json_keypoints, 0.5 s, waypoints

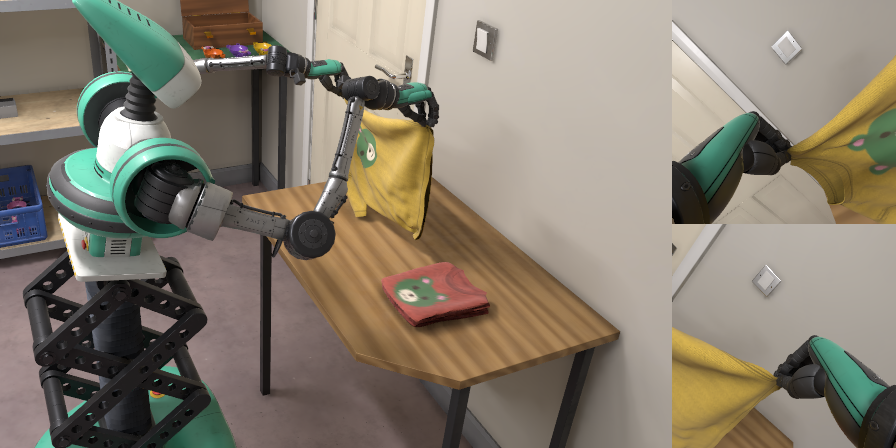R 683 -155 1147, 54 0 -84, 82 20 53, 0, tips 13 44 124, 22 51 126, 2 52 126, -12 47 122, -28 49 109. L 677 236 1069, 55 0 -83, -83 10 -55, 0, tips 13 -45 123, 22 -52 126, 3 -45 123, -13 -47 122, -28 -49 110. Base. Camera -210 -1483 1799, 39 76 -51, 90 -43 5
{"right": {"points": [618.4, -155.5, 1248.1, 675.2, -157.4, 1142.0, 691.7, -153.5, 1152.6], "thumb": [13.4, 44.4, 123.8], "index": [21.7, 51.0, 125.9], "middle": [2.4, 51.8, 126.3], "ring": [-12.2, 47.3, 121.8], "little": [-27.9, 49.0, 109.1]}, "left": {"points": [611.0, 235.6, 1168.5, 669.2, 236.5, 1063.0, 685.7, 234.6, 1074.0], "thumb": [13.5, -45.4, 123.3], "index": [22.0, -51.7, 126.1], "middle": [3.3, -45.2, 123.5], "ring": [-12.6, -46.8, 121.9], "little": [-27.6, -48.6, 109.5]}, "base": [0.0, 0.0, 0.000]}

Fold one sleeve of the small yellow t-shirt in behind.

{"right": {"points": [657.8, -155.6, 1285.9, 722.3, -158.5, 1184.3, 738.0, -154.7, 1196.1], "thumb": [21.5, 85.2, 97.4], "index": [18.0, 25.2, 112.5], "middle": [5.1, 38.3, 118.5], "ring": [-12.2, 47.5, 121.8], "little": [-27.8, 49.7, 109.1]}, "left": {"points": [652.5, 236.7, 1206.3, 716.1, 238.3, 1104.0, 732.0, 236.5, 1115.9], "thumb": [21.4, -84.8, 97.4], "index": [17.9, -23.6, 112.0], "middle": [5.1, -36.5, 118.8], "little": [-27.5, -48.6, 109.5]}, "base": [0.1, 0.0, 0.000]}
